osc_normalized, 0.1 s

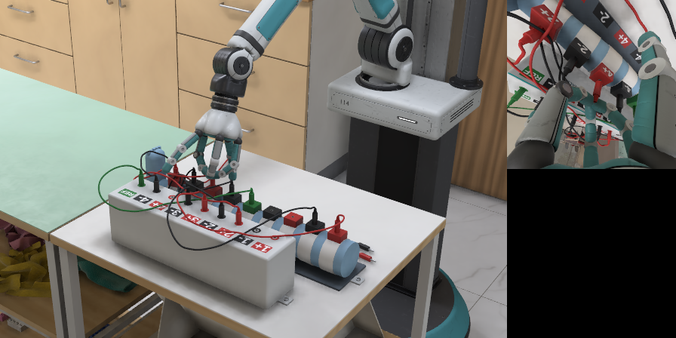R 701 -78 126, 43 7 -90, 19 97 16, 0, tips 0 -7 134, 98 -32 140, 4 5 135, -6 6 135, -97 -31 141. Base. Camera 1972 957 1006, -72 -52 -46, -59 81 1

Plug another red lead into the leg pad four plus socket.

[-0.001, -0.004, -0.031, 0.000, 0.000, 0.000, 1.00, 0.000, 0.000, 0.000, -0.019, 0.009, 0.006, 0.000, 0.000, 0.000, 0.006, -0.003, 0.002, 0.016, 0.009, 0.007, 0.000, 0.000, 0.000]
